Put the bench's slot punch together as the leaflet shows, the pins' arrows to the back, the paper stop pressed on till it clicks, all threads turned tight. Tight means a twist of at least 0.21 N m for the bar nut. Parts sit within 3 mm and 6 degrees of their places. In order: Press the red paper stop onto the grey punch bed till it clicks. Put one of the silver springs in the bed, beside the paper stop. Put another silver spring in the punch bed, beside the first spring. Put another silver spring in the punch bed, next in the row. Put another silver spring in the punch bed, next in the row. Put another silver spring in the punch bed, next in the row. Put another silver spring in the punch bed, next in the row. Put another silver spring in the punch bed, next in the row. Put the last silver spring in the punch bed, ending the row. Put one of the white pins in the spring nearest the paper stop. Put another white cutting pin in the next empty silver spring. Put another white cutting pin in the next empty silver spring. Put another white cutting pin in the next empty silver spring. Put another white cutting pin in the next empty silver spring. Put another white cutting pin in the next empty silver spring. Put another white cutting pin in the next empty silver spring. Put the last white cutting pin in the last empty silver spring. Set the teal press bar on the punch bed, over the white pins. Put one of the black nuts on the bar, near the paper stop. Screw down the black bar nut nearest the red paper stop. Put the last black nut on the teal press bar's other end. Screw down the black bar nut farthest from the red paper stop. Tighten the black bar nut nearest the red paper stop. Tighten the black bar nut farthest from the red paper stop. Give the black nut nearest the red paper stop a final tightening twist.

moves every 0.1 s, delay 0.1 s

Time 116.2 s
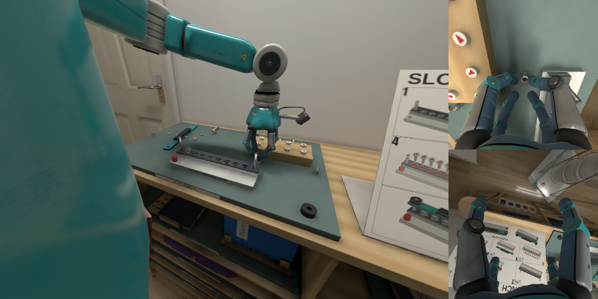C528 R588486239500600500443500582126t500427623i572500623m500572623r428500623e593420168 L524551344499600499534500406024t500519623i519500623m500481623r481500623e456478360 E555528

L499507499
L499514498
L499516498
L499513498
L499507499501500500500
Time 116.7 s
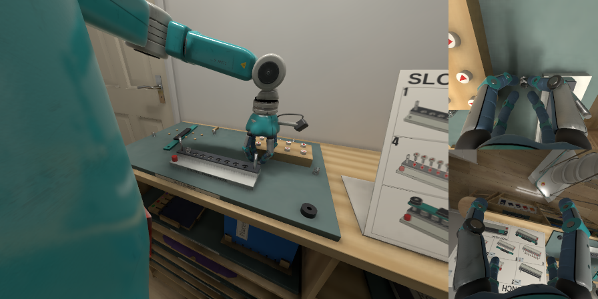C528 R588486239500600500443500582126t500427623i572500623m500572623r428500623e593420168 L524557344499600499534500406024t500519623i519500623m500481623r481500623e457481360 E555528

hold
hold
hold
Lt500496501i492500501m500505500r507500501
Li491500501r509500501
Lt500496500i495500500m500506500r505500500
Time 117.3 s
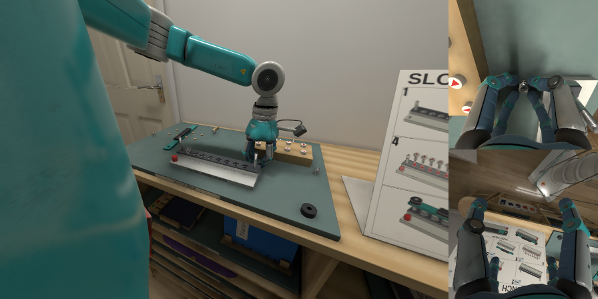C528 R588486239500600500443500582126t500427623i572500623m500572623r428500623e593420168 L523558344499600500534500406021t500517623i517500624m500483624r483500624e457482360 E555528

Lt500494500i495500499m500506500r505500499
Lt500497499i495500498m500503499r505500498
Lt500495497i490500495m500507495r510500495
Lt500494496i488500494m500509494r512500494
Lm500508495r511500494
